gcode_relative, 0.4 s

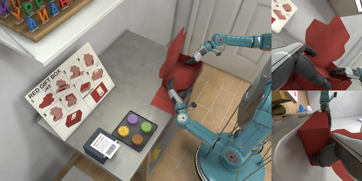R 521 -140 29, 64 14 -75, -2 99 17, 1, tips 14 40 122, 18 54 123, 5 56 125. L 462 71 72, 9 -99 -7, -98 -8 -16, 95, tips 15 10 124, 21 -97 125, 7 -102 125. Base. Camera 205 906 1116, 33 -50 -80, -83 -55 0

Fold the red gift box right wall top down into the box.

T1 G91 G1 X0.0 Y0.0 Z0.0 A0.0 B0.0 C0.0 S0.0
T2 G91 G1 X-4.0 Y4.4 Z16.4 A0.0 B0.0 C0.0 S96.0
T2 M100 (thumb) -0.6 13.4 -6.9
T2 M100 (index) 0.0 -19.0 -7.2
T2 M100 (middle) -2.1 -17.3 -6.0
